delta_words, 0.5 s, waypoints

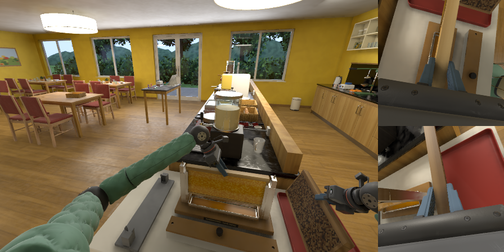R 523 513 508, -8 72 69, 91 34 -25, 25. L 163 479 642, 56 81 -16, -26 0 -96, 25. Camera 1488, 0 37 93, 100 0 0

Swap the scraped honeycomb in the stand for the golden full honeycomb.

R up 1 tipaway 0 close 25 L left 1 down 8 tipaway 0 open 35
